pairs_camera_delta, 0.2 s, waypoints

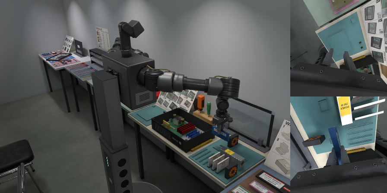R 486 228 1573, 7 90 42, -83 29 -48, 14. L -8 -55 2084, 7 90 42, 99 -3 -10, 33. Base. Camera 1054, -7 -91 -42

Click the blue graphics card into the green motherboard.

R: position x=-1 y=-10 z=-5 rotation rx=-0.2 ry=-0.1 rz=+0.2 grip=-14 | L: position x=+0 y=+0 z=+0 | base forward=+0 left=+0 turn_left=+0.0
